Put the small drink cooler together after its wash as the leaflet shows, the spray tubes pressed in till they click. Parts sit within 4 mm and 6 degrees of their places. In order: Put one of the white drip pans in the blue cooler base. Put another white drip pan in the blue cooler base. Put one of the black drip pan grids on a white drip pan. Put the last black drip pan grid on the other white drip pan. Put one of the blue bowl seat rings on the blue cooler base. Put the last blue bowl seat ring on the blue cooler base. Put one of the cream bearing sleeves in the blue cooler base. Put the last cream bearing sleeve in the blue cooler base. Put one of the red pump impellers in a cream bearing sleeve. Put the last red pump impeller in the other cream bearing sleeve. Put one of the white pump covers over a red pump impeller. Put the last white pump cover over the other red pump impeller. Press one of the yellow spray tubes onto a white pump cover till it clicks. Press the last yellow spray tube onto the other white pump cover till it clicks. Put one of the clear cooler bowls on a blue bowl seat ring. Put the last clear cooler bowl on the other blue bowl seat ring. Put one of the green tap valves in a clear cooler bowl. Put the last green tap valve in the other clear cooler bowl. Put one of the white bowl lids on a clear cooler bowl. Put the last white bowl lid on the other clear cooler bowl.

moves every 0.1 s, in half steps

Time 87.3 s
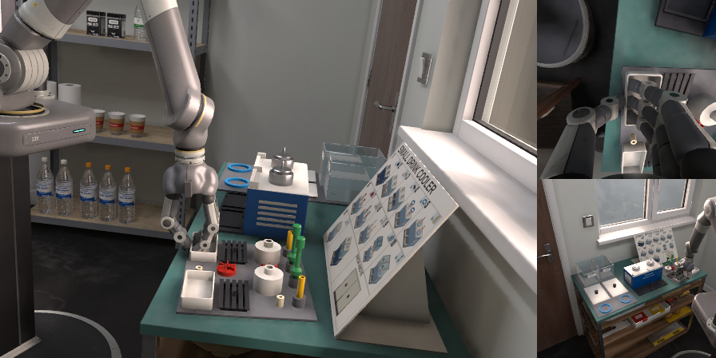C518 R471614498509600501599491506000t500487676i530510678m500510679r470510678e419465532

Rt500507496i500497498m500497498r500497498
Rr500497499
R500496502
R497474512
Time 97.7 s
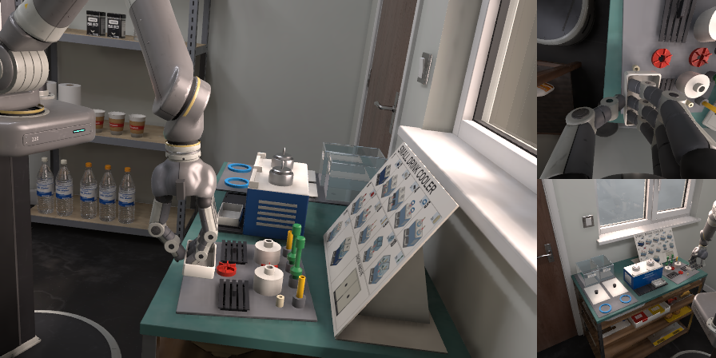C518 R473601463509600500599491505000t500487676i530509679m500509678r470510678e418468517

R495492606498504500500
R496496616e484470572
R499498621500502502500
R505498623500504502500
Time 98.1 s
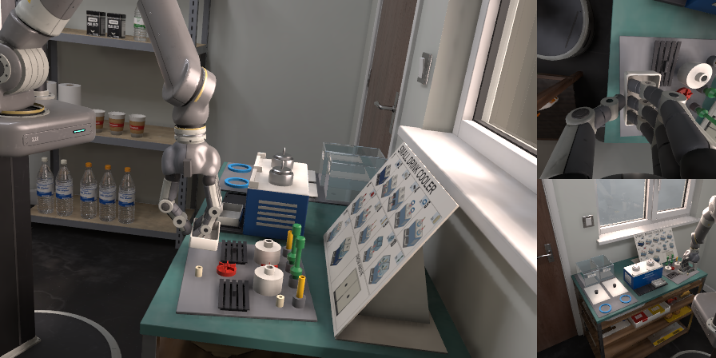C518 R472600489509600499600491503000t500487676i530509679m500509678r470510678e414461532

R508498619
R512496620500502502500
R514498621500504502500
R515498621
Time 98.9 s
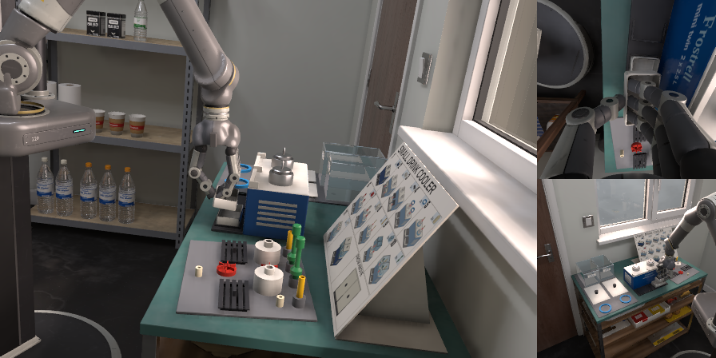C518 R479600543508600497600492498000t500487676i530509679m500509678r470510678e409458560

R518500618
R518504618500502500500
R515516615500504500500
R513526606
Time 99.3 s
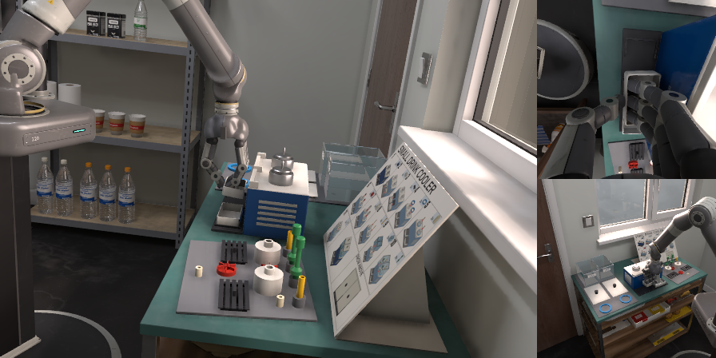C518 R482601566507600496600492496000t500487676i530509679m500509678r470510678e408462573

R509532574
R504532542500502500500
R502520519
R501508506
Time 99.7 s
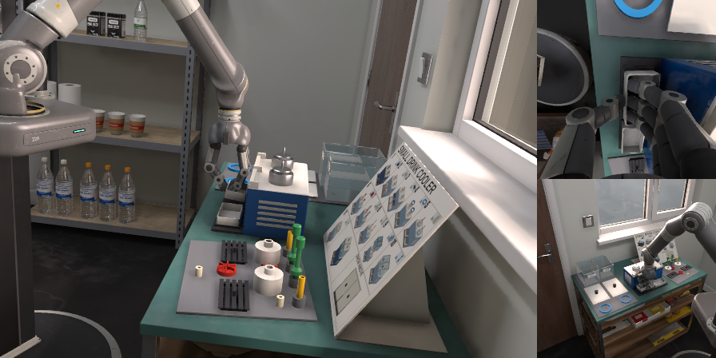C518 R484608578507600496600493495000t500487676i530508679m500509678r470510678e411467581

hold
hold
R500500500
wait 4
R500502498500502498500
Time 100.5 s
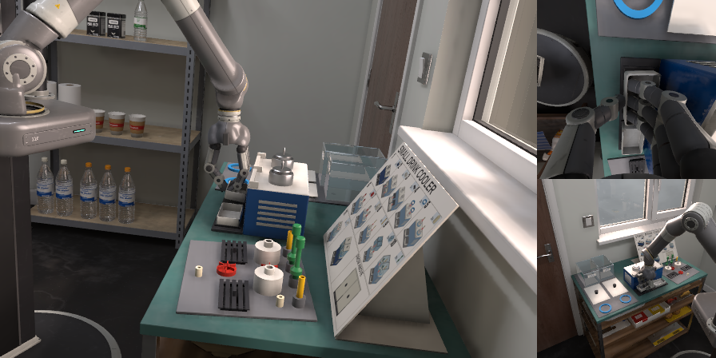C518 R484608578507600496600493495000t500487676i530508679m500509678r470510678e411467580

R500506498
R500508498500502500500
R500506500
R500504500
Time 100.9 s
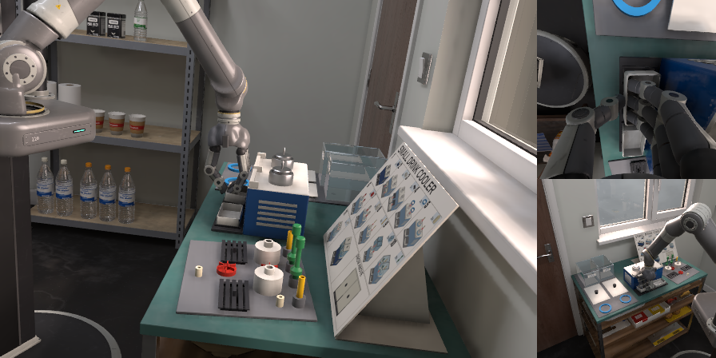C518 R484609577508600496599492493000t500487676i530508679m500509678r470510678e412468581

R500504500
R502504500
R503502503
R501502502
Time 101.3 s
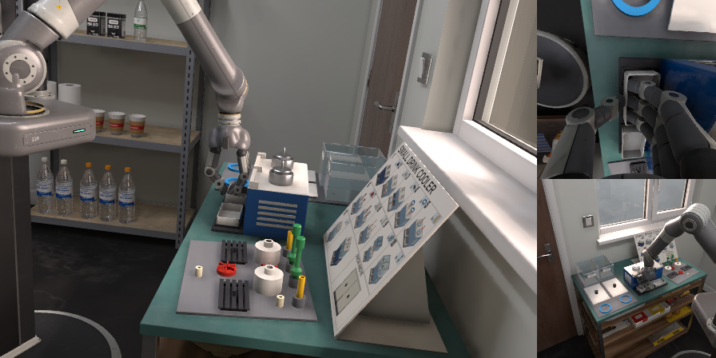C518 R484610578508600496599492493000t500487676i530508679m500509678r470510678e413468581

R500506502
R498512500e504508507
R495514497502500500500e505506503
R495510495506500499500
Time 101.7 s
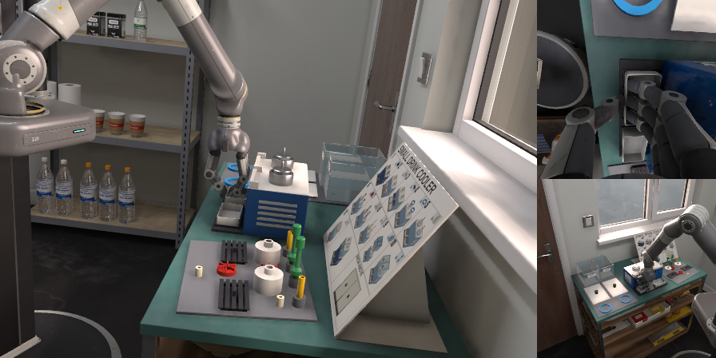C518 R484613578507600497599492493000t500487676i530508679m500509678r470510678e413469582

R499502496509500498500
R499500498506500499500
hold
hold
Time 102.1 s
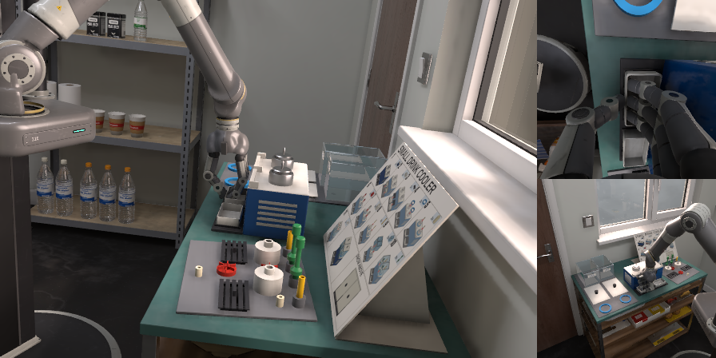C518 R484613577508600501599492493000t500487676i530509679m500509678r470510678e414468578

Rt500505498i500497498m500497499r500498499
Rt500502500i500499500m500499500r500499500
R500498500t500499500i500501500m500501500r500501500
Rt500498500i500502500m500502500r500502500
Rt500497500i500503500m500503500r500504500
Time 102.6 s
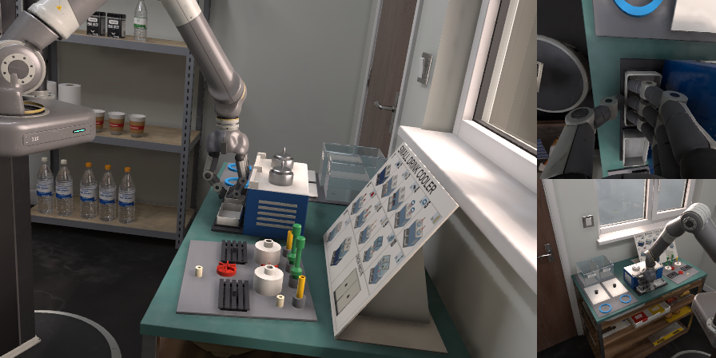C518 R484613577508600501599492493002t500485676i530510679m500511679r470512678e414468578

Rt500496500i500504500m500504500r500505500
Rt500495500i500507500m500507500r500505500
hold
hold
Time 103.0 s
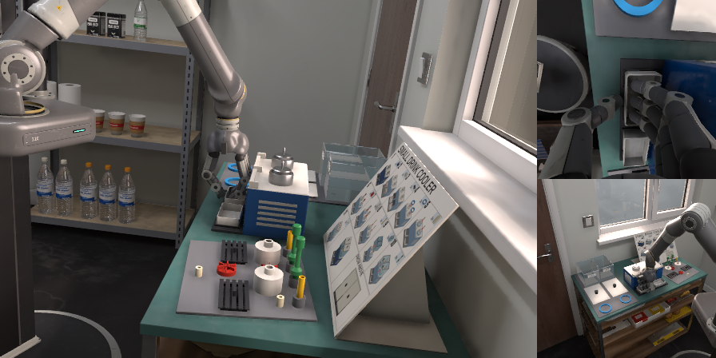C518 R484613577508600501599492493012t500481676i530516679m500517679r470516678e414468578

R500478500
R499454498
R494440490500498500500
R490436481500492500500
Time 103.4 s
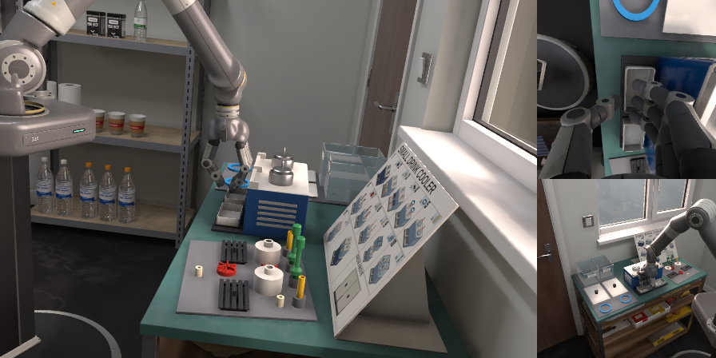C518 R483602576508600501599492494015t500480676i530517679m500518679r470517678e409464576

R478434454500480502500
R464434427501470502500
R459438416502468500500
R461442416500468500500
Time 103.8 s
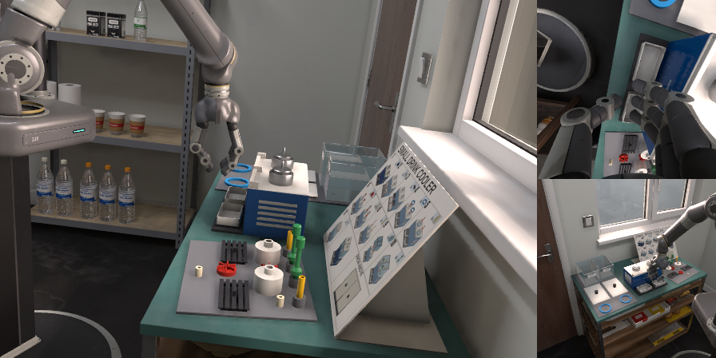C518 R475588560508600504598491516015t500480676i530518679m500518679r470517678e399453563

R469456435500472502500
R478470455500480502500
R489486477500490502500
hold
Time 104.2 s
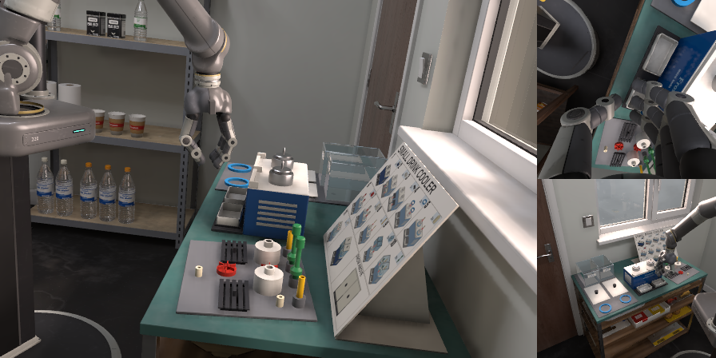C518 R471582552507600505596492528015t500480676i530518679m500518679r470517678e392449555

hold
hold
Ri500501500r500501500
Rt500490504i500516504m500510503r500516504
Rt500466507i500552505m500533506r500549506
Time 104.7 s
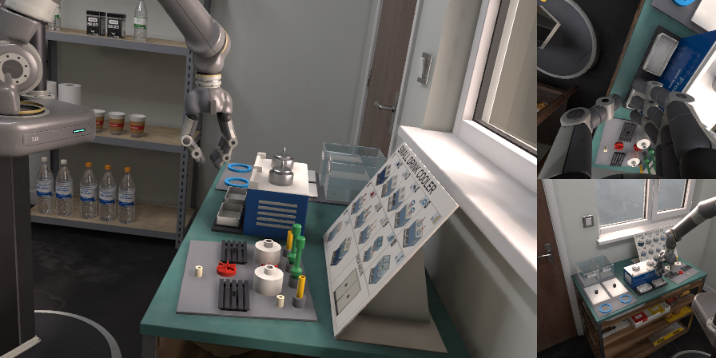C518 R471583552507600505596492528019t500478677i530521680m500520680r470521679e392449555

Rt500447505i500582492m500556503r500580494
Rt500442497i500583476m500559496r500577483
Rt500458494i500554475m500541493r500550480
Rr500524486
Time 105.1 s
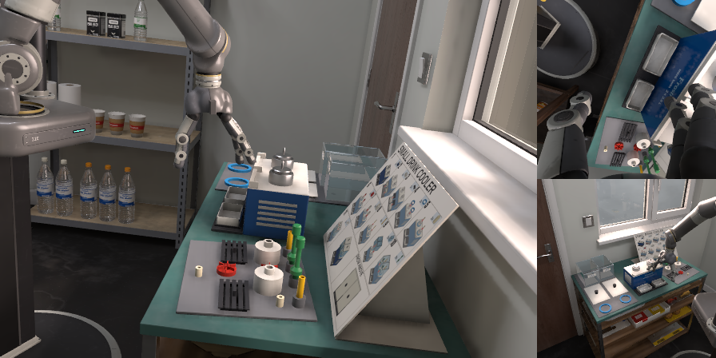C518 R471583552507600505596492528140t500420680i530613666m500584681r470607670e392449555

Rt500487495i500512491r500514490
Ri500505496m500502499r500512490
R501500496500498500500t500500498i500503498m500496500
R506498477500490500500t500510499i500501499m500488500
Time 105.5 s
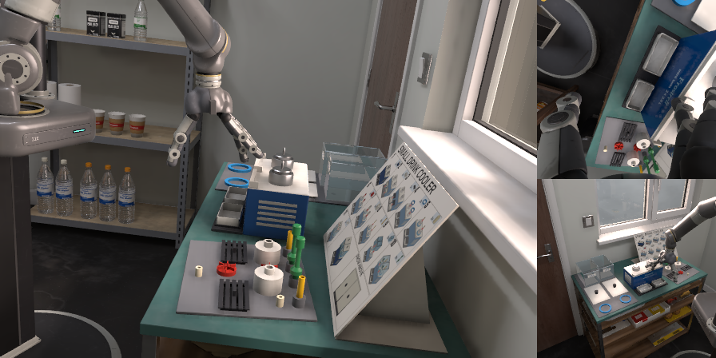C518 R471583552507600505596492528152t500409677i530624658m500590678r470622660e392449555

R511498453500480500500t500511499
R518500428502470500500t500510499m500490499r500504496
R521500413502464500500t500508499m500490499
R525498405502460500500t500507500m500489500e536516472
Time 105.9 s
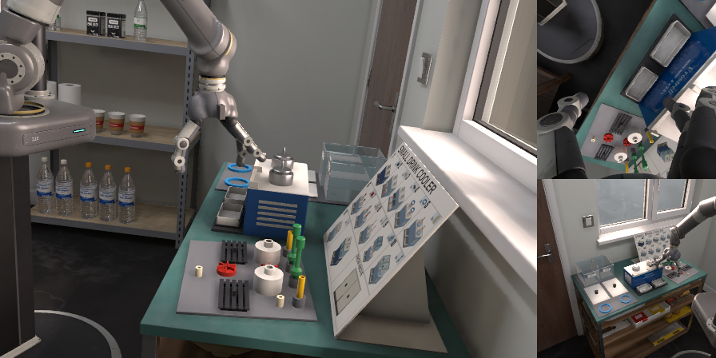C518 R475582537505600507587492548127t500423676i530621661m500574678r470620661e397450550

R525498405500460502500t500506500m500489500e540518471
R525498405500460502500t500506500m500488500e540518464
R526500403500460500500t500507500m500489500
R523504405500460500500t500508500m500488500
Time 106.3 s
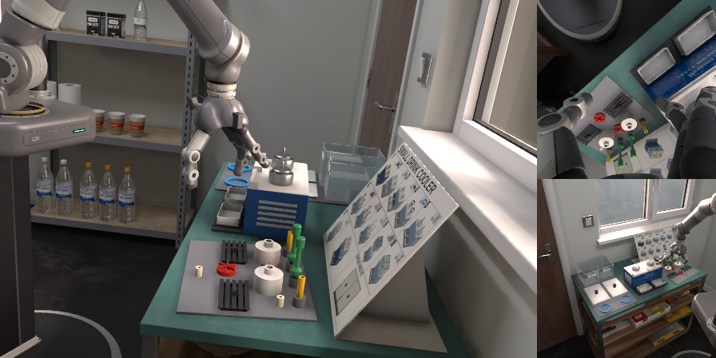C518 R481582516502600509568492573106t500430676i530620661m500559678r470620661e406455542

R525510407500460500500t500509500m500488500
R524524409500460500500t500509500m500488497
R523538413500462500500t500509500m500488491
R522544417500464500500t500509500m500487484
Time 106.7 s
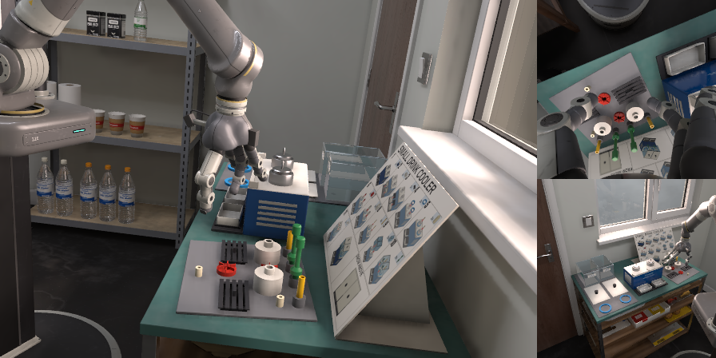C518 R485586498499600509545492589084t500439676i530620661m500546676r470620661e416463530

R522546417500464500500t500509500m500489486
R522546417500464500500t500509499m500490491
R521546416498466500500t500511493m500497497
R521546416498466500500t500512488m500497499e535560451
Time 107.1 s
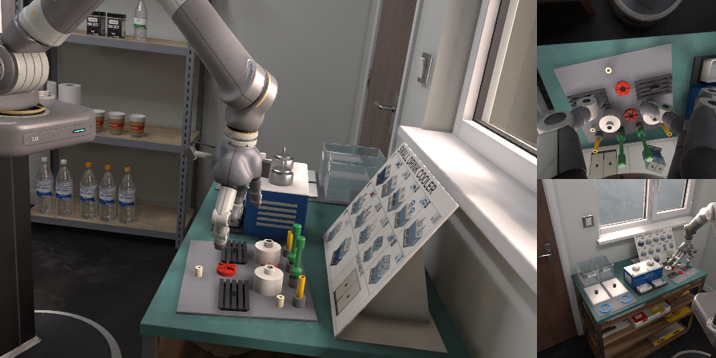C518 R491597477495599509516492598056t500451674i530620661m500531660r470620661e425475517

R522546419500464500500t500512484m500497500e533564450
R521546423500466500500t500512488
R519544431498470500500t500509493
R514536450498478500500t500504500
